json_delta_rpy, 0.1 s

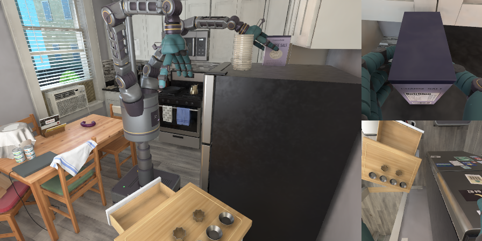R 586 -494 1557, 1 2 -100, 1 100 2, 202, tips 0 -150 209, 37 148 215, 0 148 215, -37 148 215. L 1077 188 1702, 87 9 -49, 11 -99 0, 90, tips 0 60 232, 37 -58 235, 0 -59 235, -37 -59 235. Camera 1008 -1463 1769, -34 85 -39, 93 37 -1

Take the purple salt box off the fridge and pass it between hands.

{"right": {"position": {"x": 0.1, "y": 0.0, "z": 0.0}}, "left": {"position": {"x": 1.1, "y": -0.5, "z": 0.7}, "grip": 0.44, "thumb": {"thumb_x": 0.0, "thumb_y": 2.4, "thumb_z": -0.3}, "index": {"index_x": 0.0, "index_y": -1.7, "index_z": -1.0}}}
